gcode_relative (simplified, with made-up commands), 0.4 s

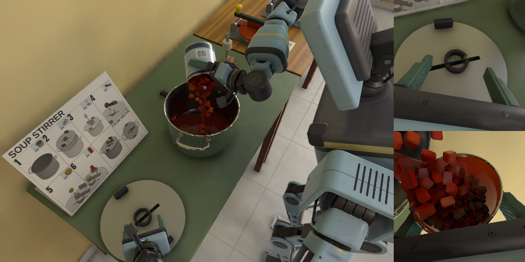R 557 -6 280, 95 -19 -25, 32 48 82, 100. L 513 459 84, 56 -57 -60, -71 -70 0, 85. Base. Camera 254 633 906, 27 -53 -80, -89 -45 0

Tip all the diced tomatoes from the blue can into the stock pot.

T1 G91 G1 X-7.4 Y12.5 Z4.2 A-11.0 B-7.2 C0.8 S92.8
